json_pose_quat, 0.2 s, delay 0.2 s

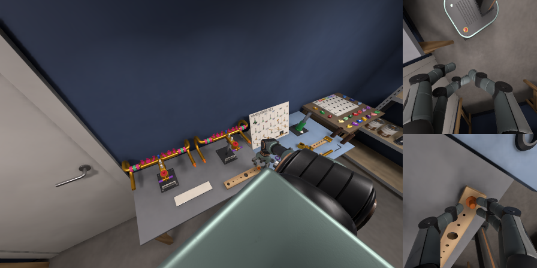R 242 -660 849, -7 -2 -100, -95 -31 7, 23, tips 0 -21 146, 12 20 146, -12 19 147. L 192 267 943, -2 -2 -100, -81 58 0, 8, tips 0 6 144, 12 -33 146, -12 -5 145. Base. Head -38 47. Camera 114 -50 1693, 54 -42 -73, -61 -79 0
{"right": {"position": [0.242, -0.660, 0.849], "rotation": [0.028, 0.808, -0.588, -0.022], "gripper": 0.023, "thumb": [0.000, -0.021, 0.146], "index": [0.012, 0.020, 0.146], "middle": [-0.012, 0.019, 0.147]}, "left": {"position": [0.192, 0.267, 0.943], "rotation": [0.012, 0.457, -0.889, 0.005], "gripper": 0.008, "thumb": [0.000, 0.006, 0.144], "index": [0.012, -0.033, 0.146], "middle": [-0.012, -0.005, 0.145]}, "base": [0.000, 0.000, 0.000], "head": [-0.658, 0.822]}

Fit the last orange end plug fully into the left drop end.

{"right": {"position": [0.242, -0.660, 0.842], "rotation": [0.030, 0.808, -0.588, -0.021], "index": [0.012, 0.020, 0.147], "middle": [-0.012, 0.020, 0.147]}, "left": {"position": [0.193, 0.267, 0.943], "rotation": [0.011, 0.457, -0.889, 0.005], "gripper": 0.007, "thumb": [0.000, 0.005, 0.144], "middle": [-0.012, -0.004, 0.145]}}
